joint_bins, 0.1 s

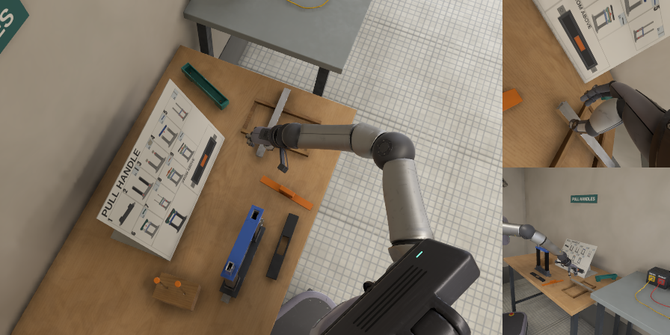R joints 96 39 43 74 -92 -13 11, 612 -204 61, 9 -15 -99, 85 53 0, 38, tips 13 15 104, 20 65 105, 6 65 105, -8 34 56. Torso joints 781. Base. Camera 166 187 1349, 29 -23 -93, -60 -80 1

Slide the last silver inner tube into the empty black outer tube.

124 125 127 123 128 131 128 119 128 128 128 128 128 128 128 128 128 128 128 128 128 128 128 128
